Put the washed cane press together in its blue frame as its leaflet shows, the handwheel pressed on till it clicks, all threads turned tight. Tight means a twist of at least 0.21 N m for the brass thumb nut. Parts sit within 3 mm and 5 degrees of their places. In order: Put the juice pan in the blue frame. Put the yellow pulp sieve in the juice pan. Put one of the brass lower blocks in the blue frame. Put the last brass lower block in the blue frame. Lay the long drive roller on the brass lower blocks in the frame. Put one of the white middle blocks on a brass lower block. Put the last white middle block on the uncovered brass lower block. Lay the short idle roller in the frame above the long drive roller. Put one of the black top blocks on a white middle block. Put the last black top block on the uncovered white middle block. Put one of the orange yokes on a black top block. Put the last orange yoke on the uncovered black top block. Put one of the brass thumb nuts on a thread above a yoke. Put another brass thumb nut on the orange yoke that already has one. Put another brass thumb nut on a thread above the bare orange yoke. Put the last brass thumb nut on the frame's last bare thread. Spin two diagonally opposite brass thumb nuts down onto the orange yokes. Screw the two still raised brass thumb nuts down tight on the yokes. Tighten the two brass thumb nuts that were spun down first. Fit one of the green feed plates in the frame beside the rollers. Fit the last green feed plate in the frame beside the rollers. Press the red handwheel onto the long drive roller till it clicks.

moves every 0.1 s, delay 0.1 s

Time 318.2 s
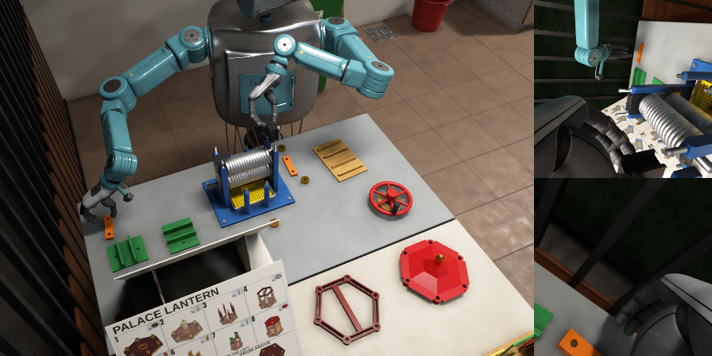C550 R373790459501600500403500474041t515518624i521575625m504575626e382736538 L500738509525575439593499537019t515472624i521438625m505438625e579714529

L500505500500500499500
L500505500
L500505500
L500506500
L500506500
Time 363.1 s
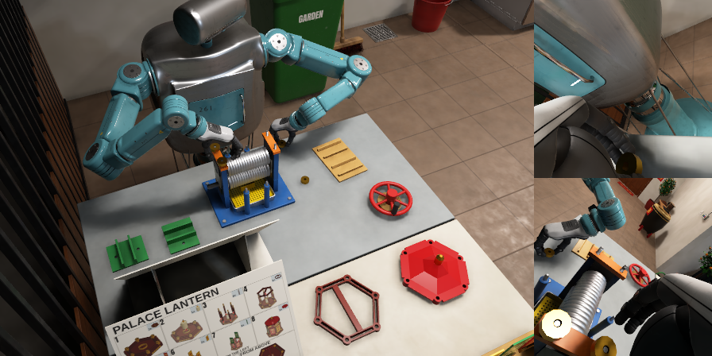C550 R467743480500600500598500520046t515516624i521577625m504577625e387737470 L513792546500600500593500463020t515472624i521437625m504436626e578751587

L494441484t501481495i500511497m501508497e500483467
L492440478t502479494i499512496e497481458
R500500500500499500500 L490442474t502479493m501509496
L488444470
R500500499500500500500 L487446466
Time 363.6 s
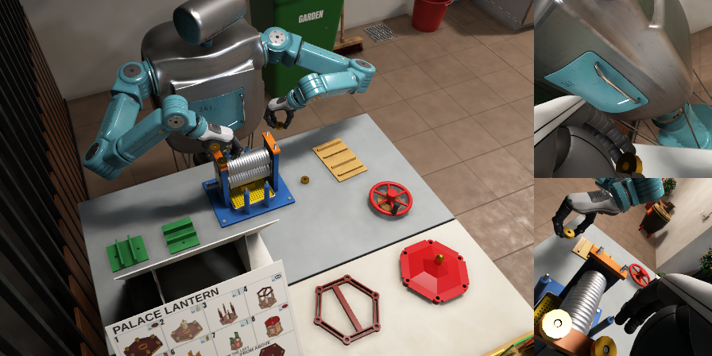C550 R467743480500600500598500520046t515516624i521577625m504577625e387737470 L509765537500600500593500463020t516472624i521438625m504436626e577744570

L486450463
L485456461
L486468462
L487482467e480483473
L491500478e489494486
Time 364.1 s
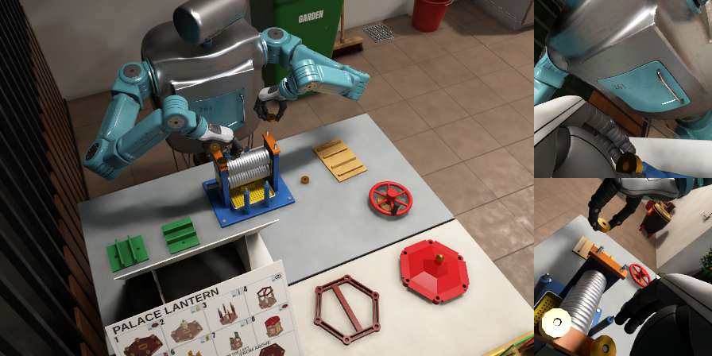C550 R467743480500600500598500520046t515516624i521577625m504577625e387737470 L502739516500600501593500463020t516472624i521438625m504436625e563729543

L496512489
L500511496t500482495i500511497m500508497
L500504499t500485496i500509497m500507497
hold
Lm500507498
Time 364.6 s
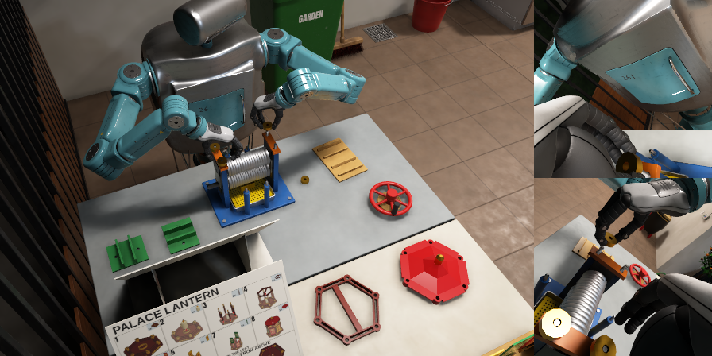C550 R467743480500600500598500520046t515516624i521577625m504577625e387737470 L500742511500600500593500463020t516472624i522438625m504436625e562731542

Li499508498
L500502500499500501500
L500504501498500502500
L500505501
L500505500
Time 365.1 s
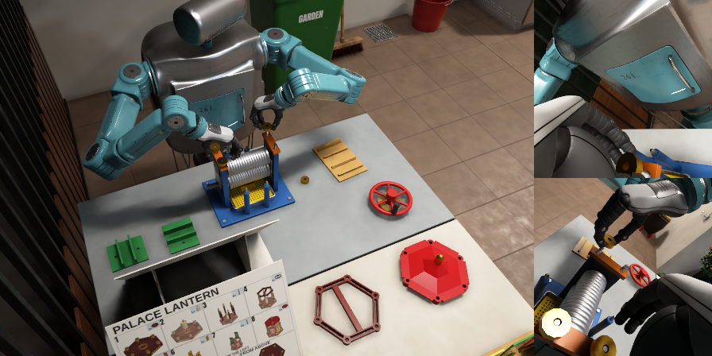C550 R467743480500600500598500520046t515516624i521577625m504577625e387737470 L500743511499600499593501463020t516472624i522438626m504436626e563732543

L500504500
L500503500
L500503500
L500503500
L500503500
